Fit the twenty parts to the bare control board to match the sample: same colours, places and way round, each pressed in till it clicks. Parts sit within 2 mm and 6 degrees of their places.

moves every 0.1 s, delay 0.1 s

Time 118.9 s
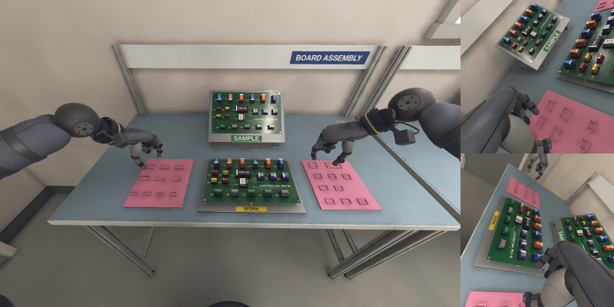C543 R579590345499600500409499542028t515517625i515576625m506543574r490540566l479539559e630554264 L435596348500600500450500414029t515484625i515423625m506456574r490460566l478461560e368557270

R531498504500504499500
R519498503500503499500
R509499502
hold
hold
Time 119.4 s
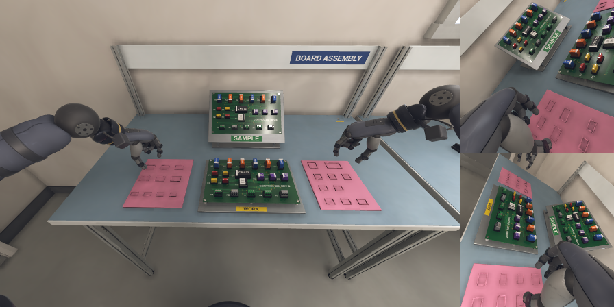C543 R591589347500600500412500548028t515517625i515576625m506543574r490540566l479539559e631554262 L435596348500600500450500414029t515484625i515423625m506456574r490460566l478461560e368558270

hold
hold
hold
hold
hold
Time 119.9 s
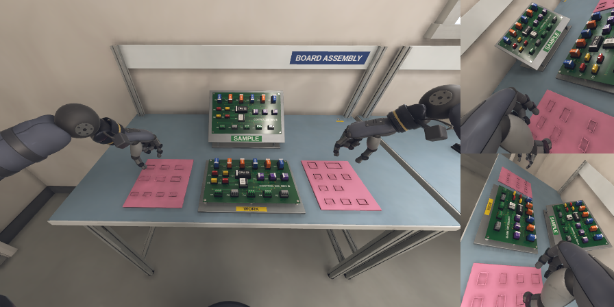C543 R591589347500600500412500548028t515517625i515576625m506543574r490540566l479539559e631554262 L435596348500600500450500414029t515484625i515423625m506456574r490460566l478461560e368558270

hold
hold
hold
hold
hold
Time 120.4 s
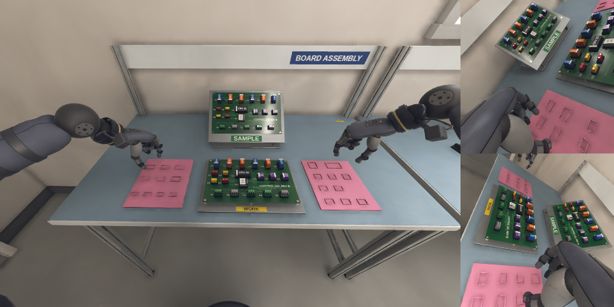C543 R591589347500600500412500548028t515517625i515576625m506543574r490540566l479539559e631554262 L435596348500600500450500414029t515484625i515423625m506456574r490460566l478461560e368558270

done
